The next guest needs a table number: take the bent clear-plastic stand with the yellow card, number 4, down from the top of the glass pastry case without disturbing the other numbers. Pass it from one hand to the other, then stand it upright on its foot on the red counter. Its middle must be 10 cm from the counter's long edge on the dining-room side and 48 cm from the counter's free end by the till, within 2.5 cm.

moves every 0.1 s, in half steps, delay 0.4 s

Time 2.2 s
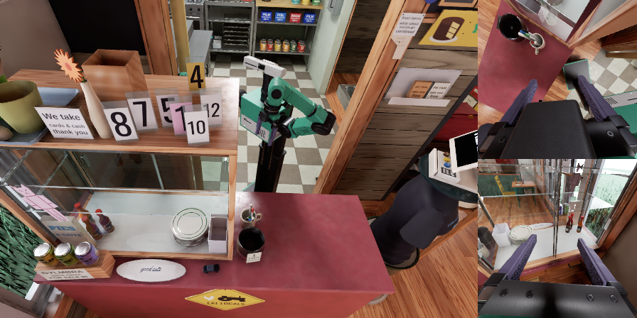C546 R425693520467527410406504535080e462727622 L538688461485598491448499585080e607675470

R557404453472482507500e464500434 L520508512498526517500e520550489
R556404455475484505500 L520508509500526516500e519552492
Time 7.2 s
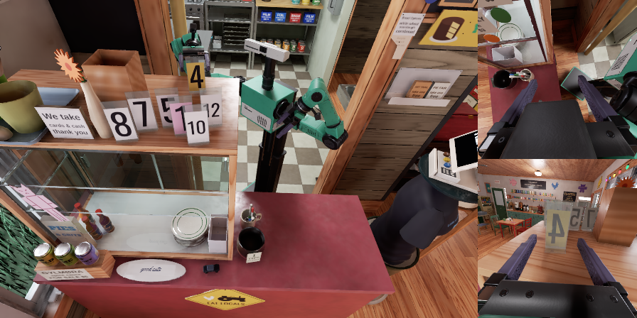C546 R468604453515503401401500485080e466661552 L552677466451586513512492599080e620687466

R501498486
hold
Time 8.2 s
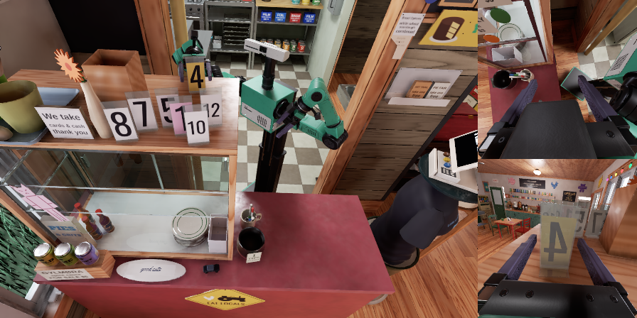C546 R469604439514502401401500486080e477656545 L551677466451586513512492599080e620687466

R499500506500500500460
R499500506500500500490
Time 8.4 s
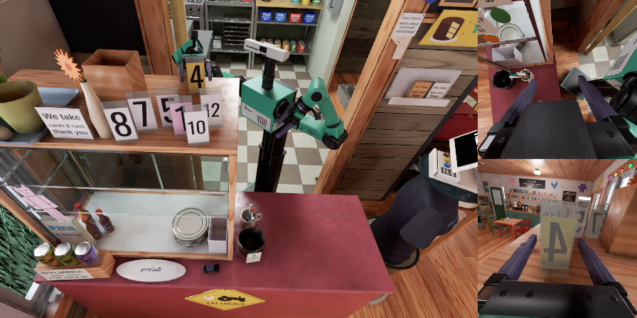C546 R470604439514502401401499486080e478655545 L551677466451586513512492599080e620687466

R499500506500500500490
R499496508500500500490
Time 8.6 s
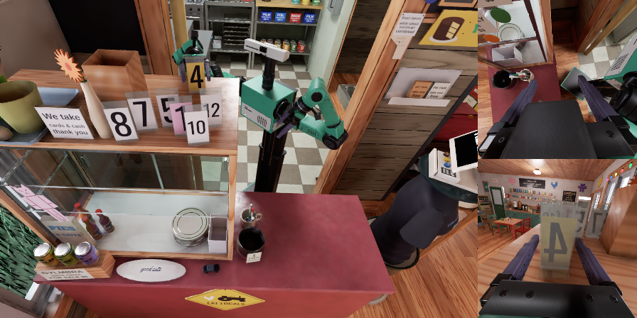C546 R470604439514502401401499486058e478656545 L552677466451586513512492599080e620687466

R501490514 L498498504
R504480527 L494492508
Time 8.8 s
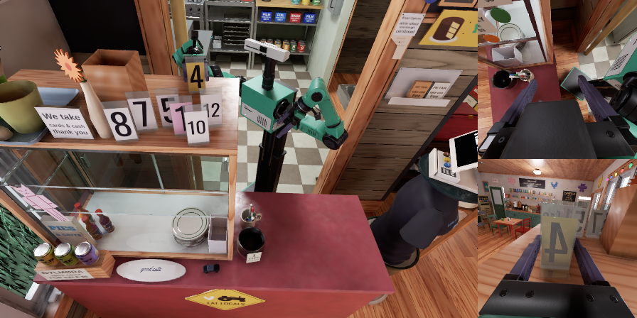C546 R470604439514502401401499486058e478655545 L552677466451586513512492599080e620687466

R509474546 L484484515497496500500
R516470567 L475474523496494498500
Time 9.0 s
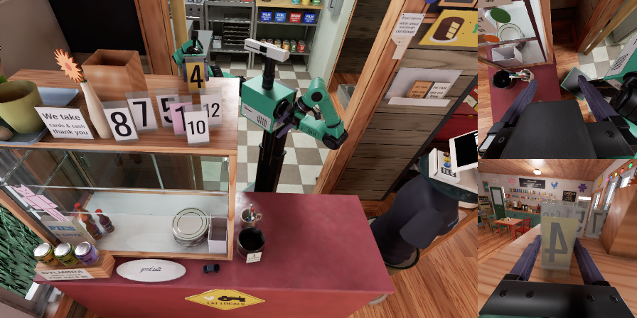C546 R470604439514502401401499486058e478655545 L552677466451586513512492599080e620687466

R524470586 L466464531497494497500
R531472598 L459460536497494497500e470448488
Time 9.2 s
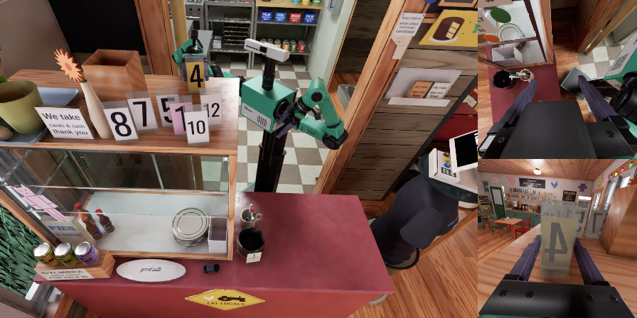C546 R470603440514503401401500486058e477655546 L551677466451586513512492599080e620686466

R537478602 L457458535497494497500
R547490599500494500500 L458458534499496498500
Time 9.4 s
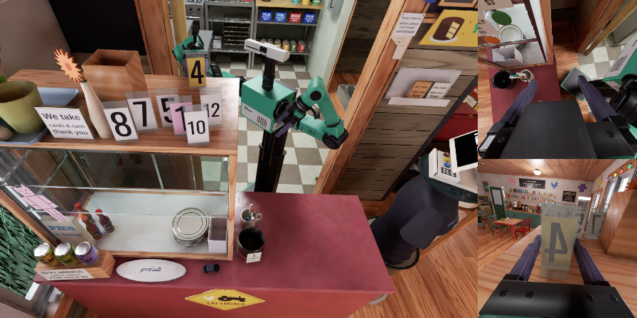C546 R471600445514503401401499486058e473655549 L549675467451587511510493599080e619683466

R556508594502486499500 L461456532497498500500
R560534583502478499500 L463456530497500500500
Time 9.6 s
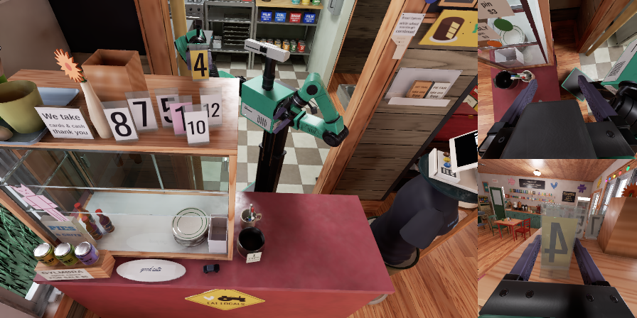C546 R474597454514502401401499486058e468656554 L545671470453588509507494600080e616677465

R561558569501472502500 L463456530497504500500
R560574552501466502500 L464456529497512503500
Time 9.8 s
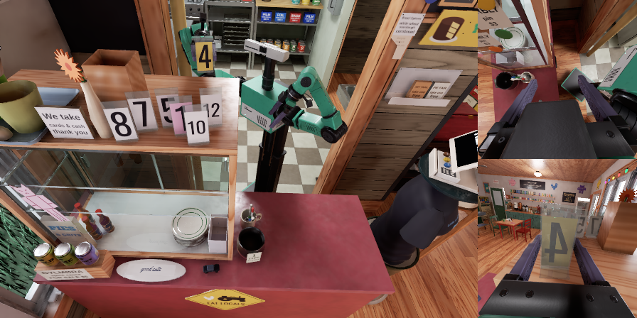C546 R478595465514502401401499486058e464658560 L540667473454588507505495600080e612671464

R557586536502462499500 L469460525497518505500
R557592523502462499500 L480466519498520507500
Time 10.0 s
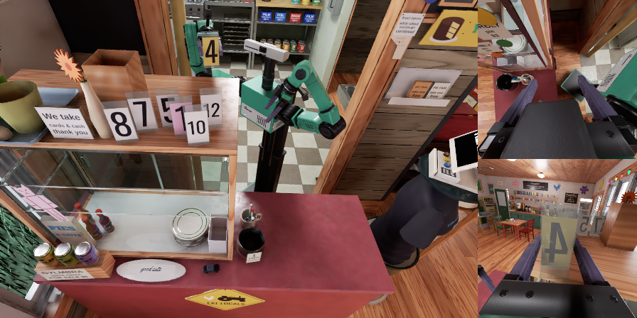C546 R484597475519502402402500481058e459662564 L536662477454589506505496600080e608665464

R559594516501462502500 L490474513501522507500
R561596512501464502500e496592480 L499480508501522507500
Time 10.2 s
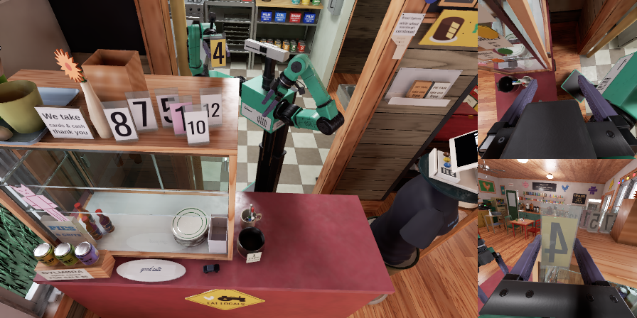C546 R491604481529502404404499471058e455670566 L532657480455589506507497600080e604660464

R560594510500464500500 L502484506501522507500e498496501
R558594507500466500500 L502486506501522507500
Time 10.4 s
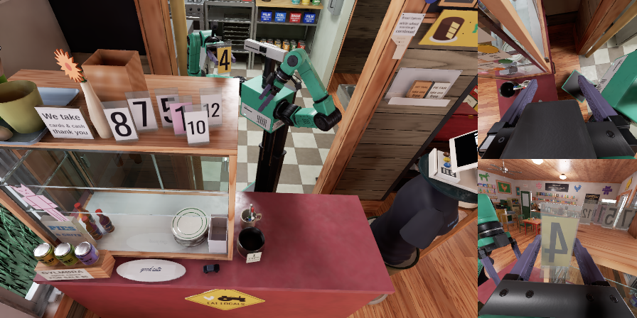C546 R496614484541502409409500459058e452679566 L529653482454588508514498599080e601657465

R555594507500468500500 L502488509499522506500
R555596507500470500500 L500490510499522506500
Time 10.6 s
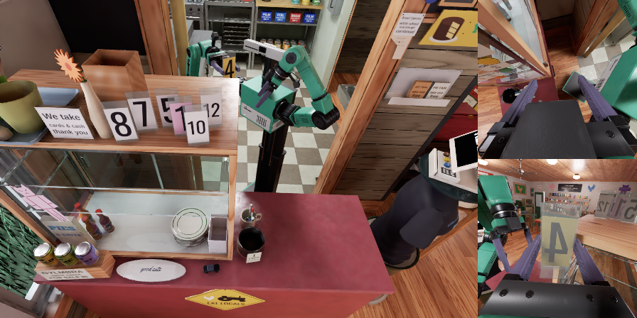C546 R502625486553502415415500447058e452689564 L528651483453587513523498597080e600657465

R553594505500470500500 L498490510499522506500
R549588504500472500500 L493496511502520506500
